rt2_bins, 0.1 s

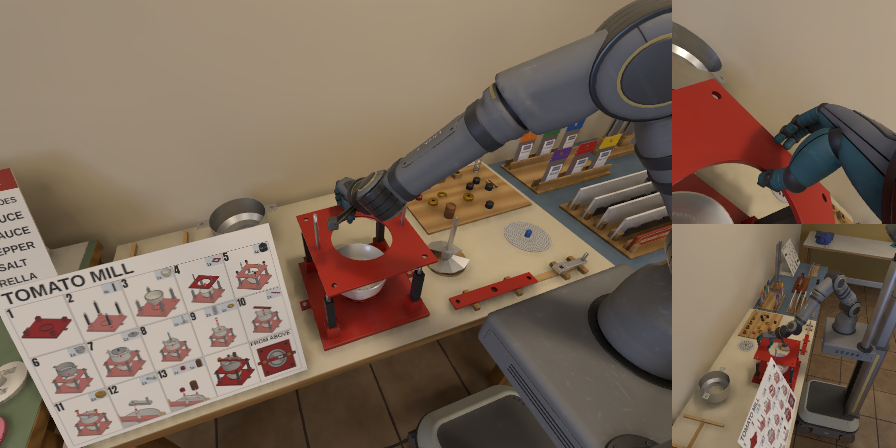R 496 309 955, 30 0 -95, 95 -1 30, 37, tips 12 11 105, 19 59 106, 4 62 105. Base. Camera -15 475 1409, 71 -20 -68, -32 -95 -6

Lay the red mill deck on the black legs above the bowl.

0 128 128 128 128 128 128 186 128 128 128 128 128 128 128 128 128 128 128 128
